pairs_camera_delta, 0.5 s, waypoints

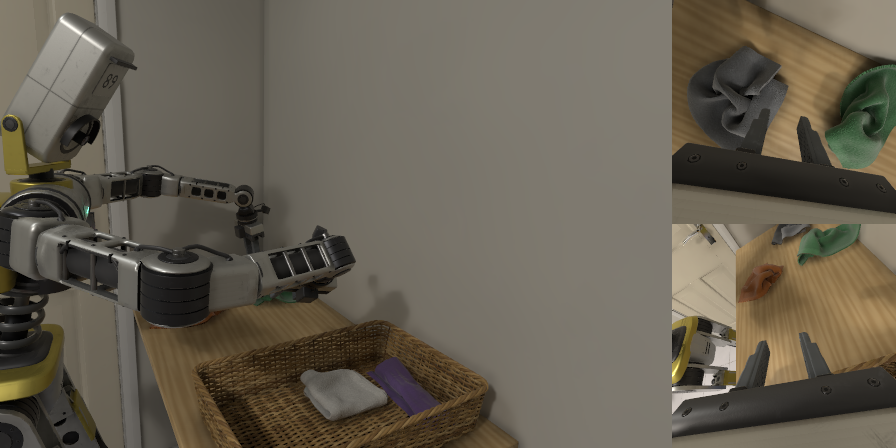R -105 144 938, -49 42 76, 87 14 48, 40. L -280 102 1514, 7 92 39, 64 26 -72, 37. Base. Camera 532, 4 -98 -21

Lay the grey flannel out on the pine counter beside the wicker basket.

R: position x=-37 y=+1 z=+24 rotation rx=+19.4 ry=-12.0 rz=-4.1 | L: position x=+15 y=+22 z=+26 rotation rx=+2.5 ry=+9.7 rz=+4.8 | base forward=+0 left=+0 turn_left=+0.0
